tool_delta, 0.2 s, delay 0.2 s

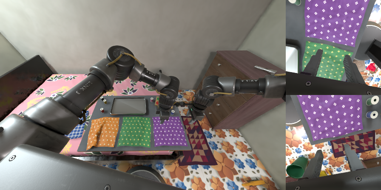R 309 571 318, 0 100 0, 1 0 100, 47. L 122 572 321, 0 100 0, -1 0 -100, 47. Base. Head 12 47. Camera 1526, 0 73 68, 100 0 0

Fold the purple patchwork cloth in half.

R500500532500500500500 L501501531500500500500 B500500500
